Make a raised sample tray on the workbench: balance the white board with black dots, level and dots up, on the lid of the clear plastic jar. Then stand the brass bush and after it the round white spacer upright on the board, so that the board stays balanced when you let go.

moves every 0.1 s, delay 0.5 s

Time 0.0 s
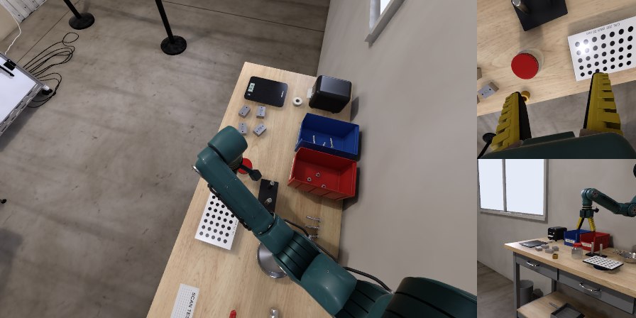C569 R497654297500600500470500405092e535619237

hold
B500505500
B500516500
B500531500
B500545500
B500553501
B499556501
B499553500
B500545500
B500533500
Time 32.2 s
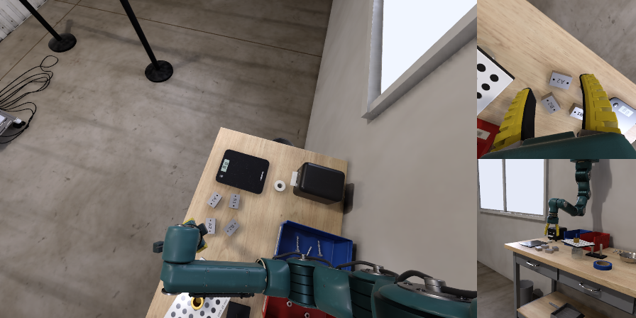C569 R465668251495600506451493587069e538624222

R542511531501505494500
R545511528501505494500
R546510526501505495500
R548509524500504495500
R548508523500504495500
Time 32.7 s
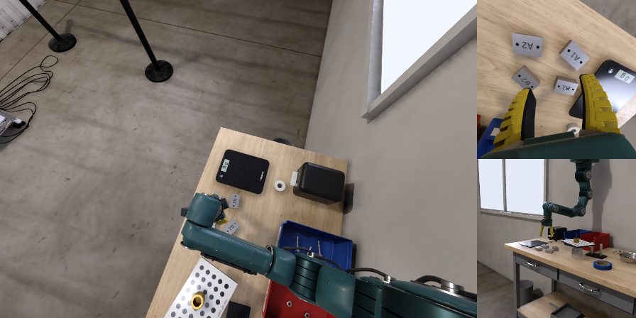C569 R485675271508599510464494593069e542625223

R550507520500504496500
R551506517500503496500
R552504514500502496500
R549502511500502496500
R540501506500502497500
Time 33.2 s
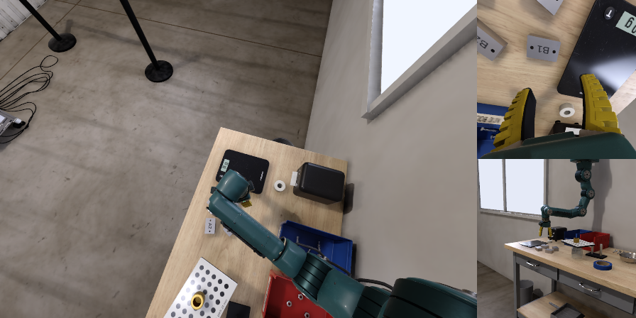C569 R510680286518598508473497596069e545625222

R529500503
R515499501
R505500500
R500500500500500499500
hold
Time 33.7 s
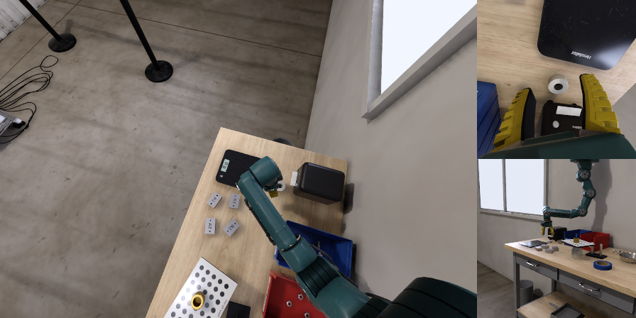C569 R537682294524597505478500598069e547626220

R500501500
R502507500
R503513501
R505519502500501499500
R507524502
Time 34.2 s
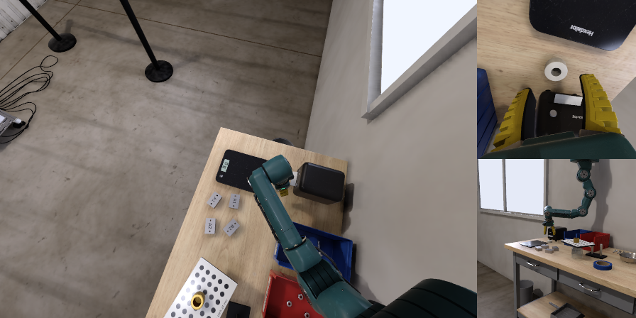C569 R542682294525597505478500598069e547625219

R507525501
R506522501
R504518501
R503514501
R503510500
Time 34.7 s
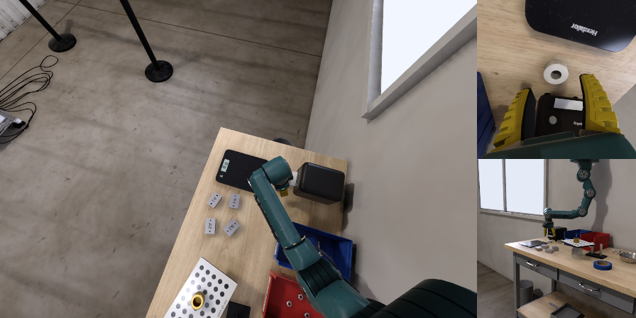C569 R544689295526596505479501598069e547626220

R502505501
R501502500
R500501500
hold
hold
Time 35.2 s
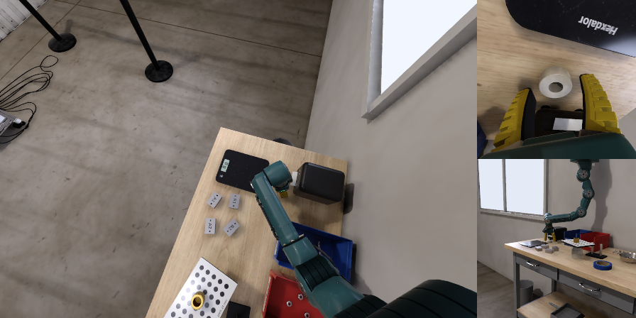C569 R547699295526596505479501598069e546627221

R500500500500500500469
hold
hold
hold
hold
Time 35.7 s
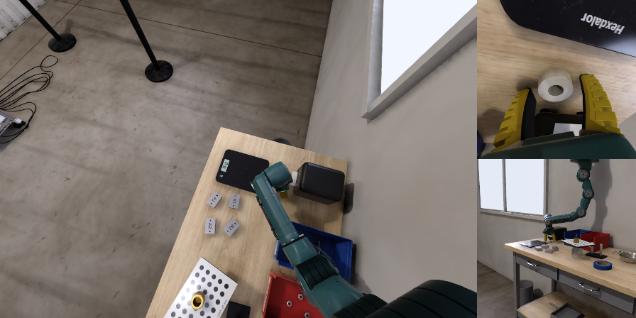C569 R547700295526596505479500598069e546627221

hold
R500500500
R500497499500500500493
R500493499501499500504
R499486500
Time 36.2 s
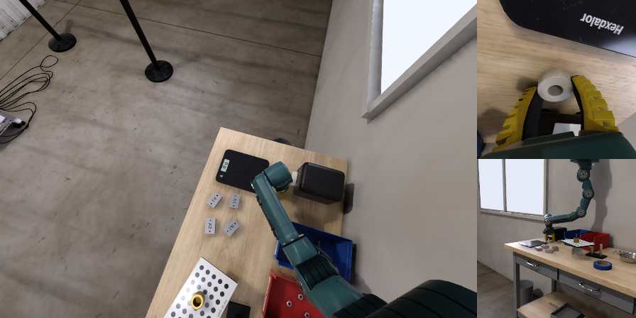C569 R547700295526596505479501598046e546627221

R497480500500500501500
R495476500
R495474499
R495474499
R495475499
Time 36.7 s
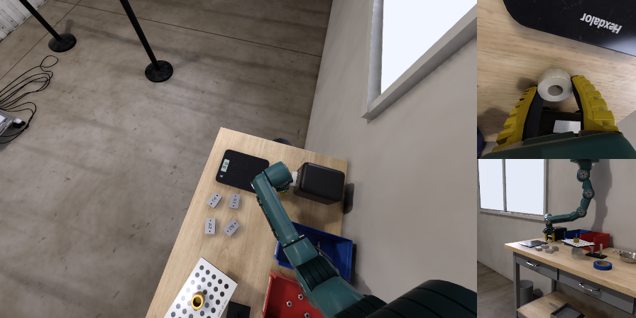C569 R547698295526596506478500598046e547627220

R496480499
R497486500
R499493500
hold
hold
